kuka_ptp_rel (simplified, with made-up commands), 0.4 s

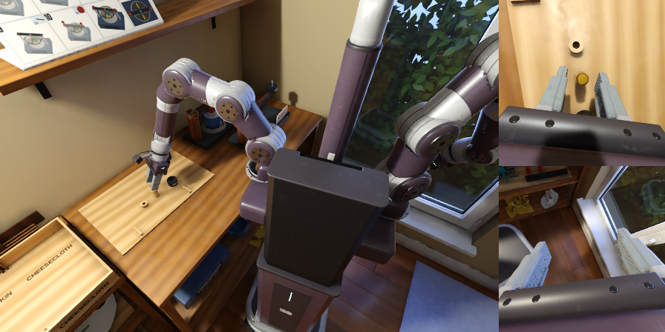R joints 58 -5 23 138 66 48 -2, 297 -279 252, 56 38 -73, 80 -46 38, 94. L joints 91 36 25 95 -75 24 -52, -40 632 91, -40 24 -88, 51 86 0, 40. Torso joints 729. Base. Camera -496 14 848, 65 27 -71, 37 -93 -2

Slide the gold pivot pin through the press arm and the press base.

L: PTP_REL {A1 0.53, A2 1.51, A3 2.06, A4 -2.45, A5 -2.98, A6 -0.50, A7 3.34}
